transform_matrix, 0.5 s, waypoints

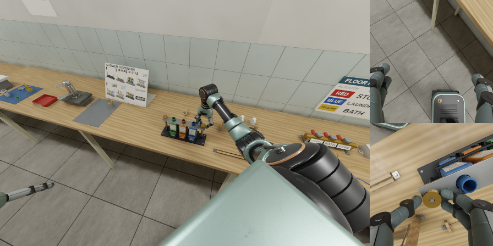R 511 -464 974, 0 0 -100, 96 29 0, 30, tips 0 -24 145, 12 23 147, -12 23 147. L 501 301 1124, 42 -6 -91, -2 -100 5, 126, tips 0 75 145, 12 -74 147, -12 -74 147. Base. Head -35 47. Camera 119 -46 1595, 55 -39 -73, -58 -82 0
right matrix: -0.288 0.957 0.002 0.511 0.957 0.288 -0.003 -0.464 -0.003 0.001 -1.000 0.974; gripper: 0.030; thumb: 0.000 -0.024 0.145; index: 0.012 0.023 0.147; middle: -0.012 0.023 0.147
left matrix: 0.908 -0.016 0.419 0.501 0.008 -0.998 -0.055 0.301 0.419 0.053 -0.906 1.124; gripper: 0.126; thumb: 0.000 0.075 0.145; index: 0.012 -0.074 0.147; middle: -0.012 -0.074 0.147
base: 0.000 0.000 0.000
head: -0.616 0.822

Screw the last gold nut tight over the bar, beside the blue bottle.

right matrix: -0.268 0.963 0.000 0.511 0.963 0.268 -0.003 -0.465 -0.002 -0.001 -1.000 0.973; gripper: 0.006; thumb: 0.000 -0.006 0.140; index: 0.012 0.009 0.143; middle: -0.012 0.009 0.143
left matrix: 0.909 -0.016 0.417 0.501 0.008 -0.998 -0.055 0.301 0.417 0.053 -0.907 1.124
